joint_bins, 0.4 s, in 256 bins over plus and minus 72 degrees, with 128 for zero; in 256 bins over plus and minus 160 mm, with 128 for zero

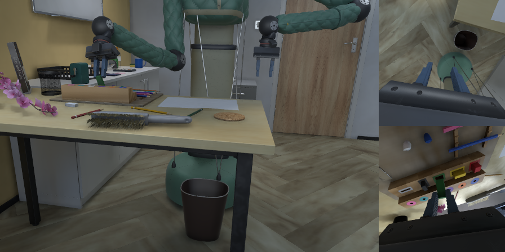R joints 7 -8 22 108 8 -87 161, 710 -348 841, 49 13 -86, 1 99 16, 20. L joints 8 64 -53 134 41 -82 63, 383 292 842, 0 0 -100, 0 -100 0, 46. Torso joints 858. Base. Camera 1739 190 958, -95 -17 -27, -18 98 2

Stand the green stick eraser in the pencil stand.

128 128 128 126 128 130 128 0 128 128 128 128 128 128 128 106 128 128 128 128
